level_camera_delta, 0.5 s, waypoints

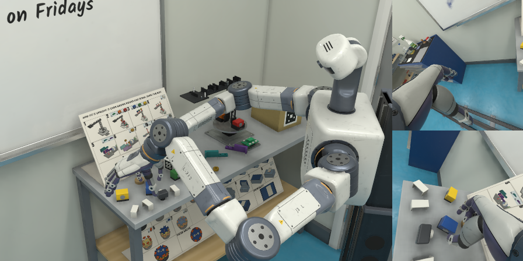R -167 975 1381, 0 100 0, -99 0 -10, 35, tips 15 12 124, 15 81 125, 6 44 74, -10 40 66, -21 39 60. L -159 708 948, 0 100 0, 99 0 -16, 96, tips 15 12 123, 21 -106 124, 4 -106 125, -13 -107 122, -28 -104 102. Base. Camera 1039, 1 48 87, 100 -1 0

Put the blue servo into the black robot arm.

R500516498500501500493t500505500i500495500m500500500r500500500l500500500 L500500500 B500500500
